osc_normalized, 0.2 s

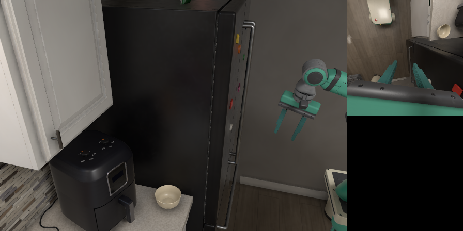R 434 196 429, 14 16 -98, 23 95 19, 56. Camera -597 334 1019, 84 26 -47, 29 -96 0

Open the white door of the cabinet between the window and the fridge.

[-0.181, 0.232, 0.057, 0.158, -0.053, -0.170, 0.12]
